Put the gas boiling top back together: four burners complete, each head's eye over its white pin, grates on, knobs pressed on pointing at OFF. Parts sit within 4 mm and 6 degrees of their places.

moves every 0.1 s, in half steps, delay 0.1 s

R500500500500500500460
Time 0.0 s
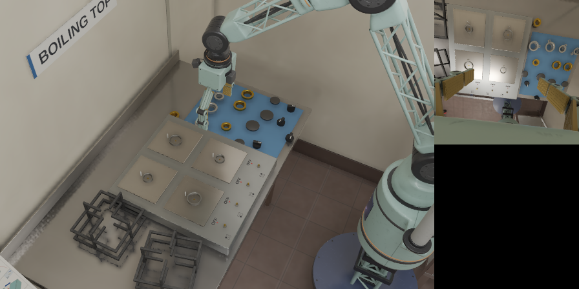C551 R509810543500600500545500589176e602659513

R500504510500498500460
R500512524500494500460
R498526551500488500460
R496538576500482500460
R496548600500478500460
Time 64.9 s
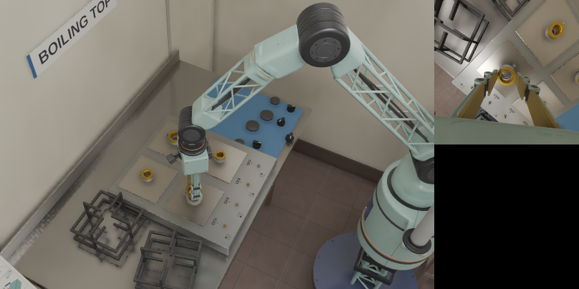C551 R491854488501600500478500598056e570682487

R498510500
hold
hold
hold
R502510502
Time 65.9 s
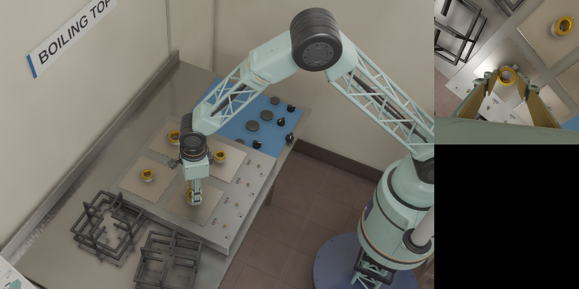C551 R492860488500600500478500598056e567685487

hold
R500500500500500500514
hold
hold
hold
hold
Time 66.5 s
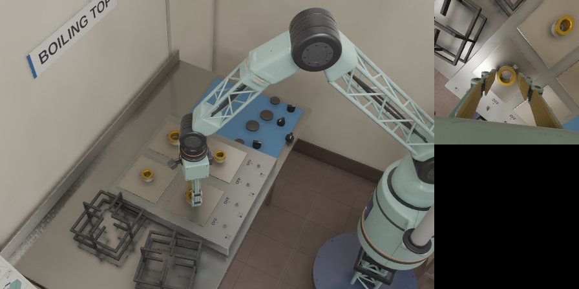C551 R492860488500600500478500598070e567685487

hold
R500492500
R500476500
R503454504500498500500
R506434511500496500500
R517434532500490500490
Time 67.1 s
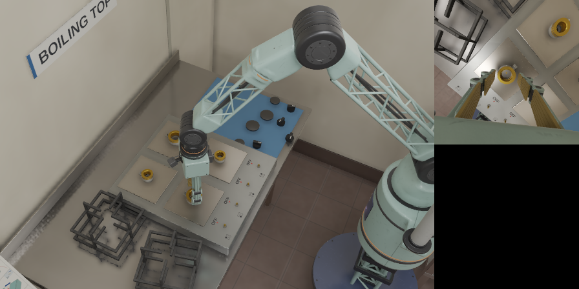C551 R492854489500600500477500597070e572680488

R534450559500484500500
R551474587500476500500
R560488604500472498500
R562494609500468498500
R563498611502468498500
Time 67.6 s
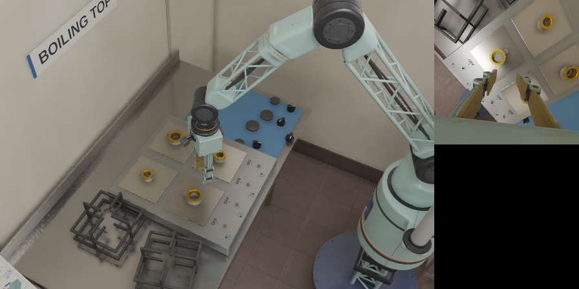C551 R503845508499600499459500591060e582671500

R563496613502468498500
R563496613504468497500
R563500613504468497500
R563502611504468497500
R565506613504468497500
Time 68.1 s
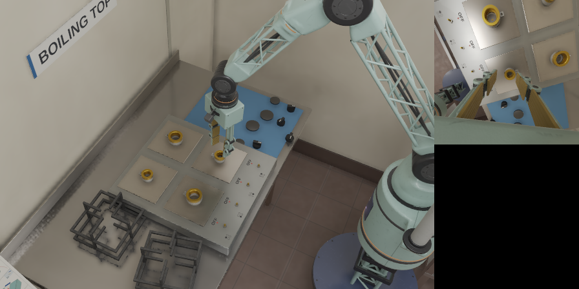C551 R519844536499600499435500576060e592667517

R563516611504468497500
R560528606504470497500
R555544598504472497500
R541560576504480499500
R526576546504488499500
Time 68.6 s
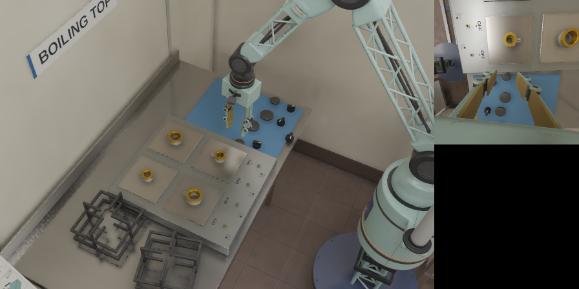C551 R534851563499600499417500556060e595671534

R511574518
R503560506504498497500
R500536500
R498518500
hold
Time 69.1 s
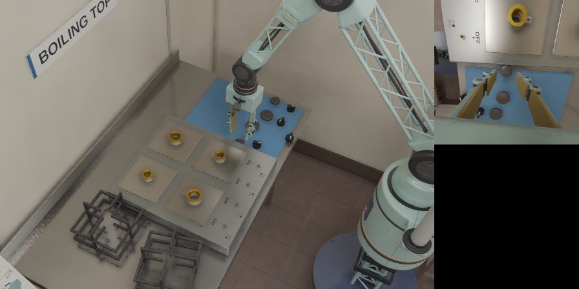C551 R536865567500600499415501553060e588678539

hold
hold
R500514500
R502530500
R502550500
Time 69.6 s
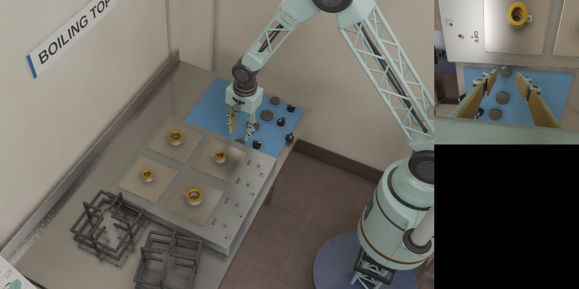C551 R536867567500600500415500553060e586680540

R502560500
R500556500
R500542500500500502474
R500518500
R500506500
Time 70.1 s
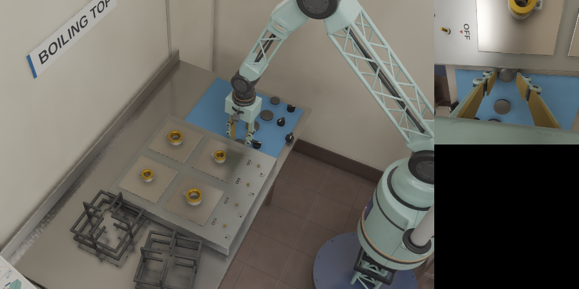C551 R537879567500600500415500553056e580687544

hold
hold
hold
R500496500
R500482500
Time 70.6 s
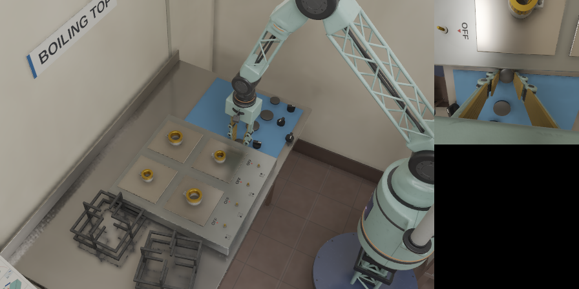C551 R537880567499600500415500553044e580687544

R500460500
R500426498
R500400498
R499390494500500498500
R491400485
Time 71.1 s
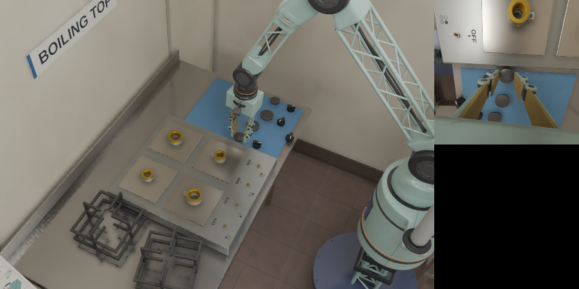C551 R536863567499600500415499553044e591675537

R471416456
R450432427
R433452402
R428466392
R433478400
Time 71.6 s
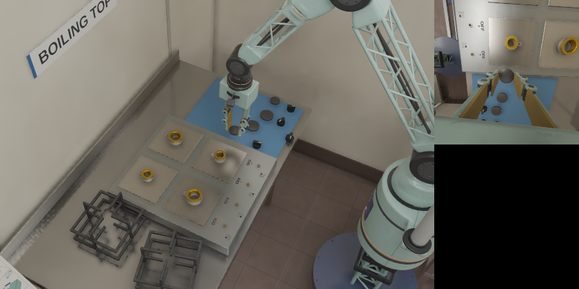C551 R526845551500600501415500553044e593668521

R444492416
R464518443
R479544469
R492554489
R498548498
